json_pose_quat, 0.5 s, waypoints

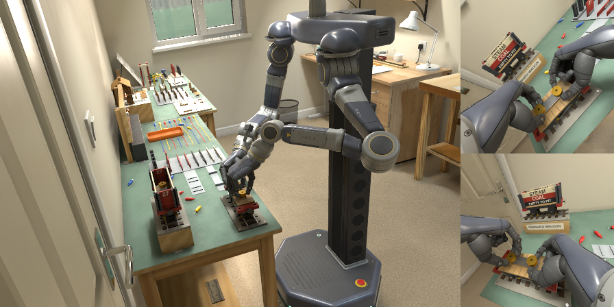R 427 143 81, 2 78 -63, 100 -1 2, 9, tips 19 29 123, 17 63 123, 7 43 72, -10 40 64, -21 39 58. L 427 211 96, -1 1 -100, -96 27 1, 17, tips 15 -31 124, 24 -64 125, 6 -62 125, -10 -40 61, -21 -40 55. Base. Camera 692 1175 719, -22 -87 -43, -95 29 -11
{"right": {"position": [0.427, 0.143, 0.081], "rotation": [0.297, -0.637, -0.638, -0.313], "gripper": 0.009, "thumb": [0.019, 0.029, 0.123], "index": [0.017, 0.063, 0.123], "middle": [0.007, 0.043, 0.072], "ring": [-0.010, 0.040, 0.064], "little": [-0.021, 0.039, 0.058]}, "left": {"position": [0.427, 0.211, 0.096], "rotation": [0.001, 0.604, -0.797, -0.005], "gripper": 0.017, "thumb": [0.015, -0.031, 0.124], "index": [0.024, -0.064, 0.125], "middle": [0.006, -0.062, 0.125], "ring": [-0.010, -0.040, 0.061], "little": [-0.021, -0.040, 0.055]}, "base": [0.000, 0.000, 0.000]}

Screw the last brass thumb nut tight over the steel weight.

{"right": {"position": [0.426, 0.143, 0.068], "rotation": [0.296, -0.644, -0.639, -0.300], "gripper": 0.014, "thumb": [0.015, 0.026, 0.124], "index": [0.015, 0.068, 0.125], "middle": [0.006, 0.043, 0.071], "ring": [-0.010, 0.041, 0.065], "little": [-0.021, 0.039, 0.057]}, "left": {"position": [0.428, 0.211, 0.095], "rotation": [0.001, 0.213, -0.977, 0.001], "gripper": 0.002, "thumb": [0.016, -0.043, 0.120], "index": [0.023, -0.056, 0.123], "middle": [0.005, -0.057, 0.123], "ring": [-0.010, -0.041, 0.057], "little": [-0.021, -0.041, 0.051]}}
